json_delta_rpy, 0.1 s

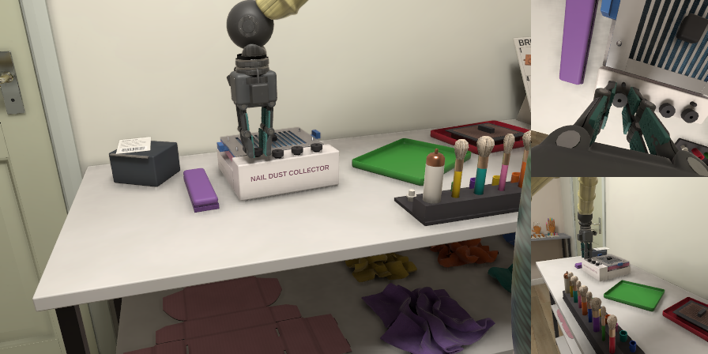R 715 98 113, 0 0 -100, -24 -97 0, 22. Base. Camera -53 512 387, 81 -46 -37, -50 -86 -4

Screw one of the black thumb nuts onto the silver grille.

{"arm": {"position": {"x": 1.7, "y": 0.1, "z": 6.2}, "rotation": {"roll": 0.0, "pitch": 0.0, "yaw": 5.6}, "grip": 0.17}}
